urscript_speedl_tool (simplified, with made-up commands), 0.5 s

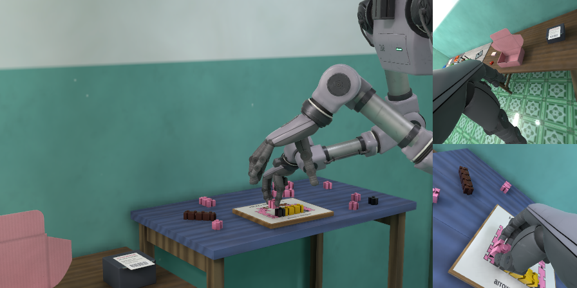R 176 541 1997, -1 100 -1, -55 0 83, 18, tips 15 29 124, 22 63 125, 5 62 125, -12 43 56, -28 40 51. L 136 301 1285, -2 100 -2, 97 1 -25, 96, tips 15 12 123, 26 -105 124, 5 -106 125, -16 -106 122, -40 -102 103. Base. Camera 611, 0 18 98, 100 1 0

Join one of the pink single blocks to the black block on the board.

right: speedl(in_tool([-0.003, 0.001, 0.021, -0.02, 0.05, -0.02]), a=5)
right: rq_move(246)
right: set_thumb([0.000, 0.000, 0.000])
right: set_index([0.000, 0.000, 0.000])
right: set_middle([0.000, 0.000, 0.000])
right: set_ring([0.000, 0.000, 0.000])
right: set_little([0.000, 0.000, 0.000])
left: speedl(in_tool([0.000, 0.000, 0.000, 0.00, 0.00, 0.00]), a=5)
left: rq_move(0)
left: set_thumb([0.000, 0.000, 0.000])
left: set_index([0.000, 0.000, 0.000])
left: set_middle([0.000, 0.000, 0.000])
left: set_ring([0.000, 0.000, 0.000])
left: set_little([0.000, 0.000, 0.000])
set_base([0.000, 0.000, 0.000])
